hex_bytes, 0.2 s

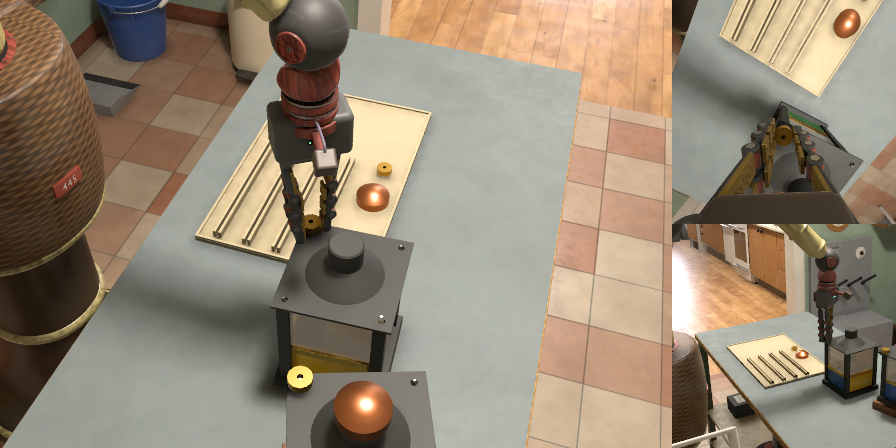R -18 685 663, 0 100 0, 96 0 27, 24. Base. Camera 881, 2 72 69, 100 -2 0

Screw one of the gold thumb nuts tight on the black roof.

7FE7FE7FB80E7FCA7DFFF800800800
